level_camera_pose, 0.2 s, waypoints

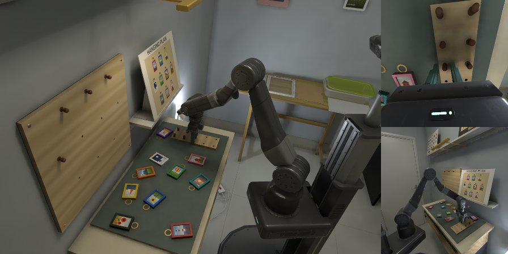R 70 909 1141, 0 100 0, 30 0 95, 29. Base. Camera 953, 3 59 81, 100 -6 0
R518727535500600500530500595029 B500500500

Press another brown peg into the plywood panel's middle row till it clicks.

R518728535500600501530499595000 B500500499
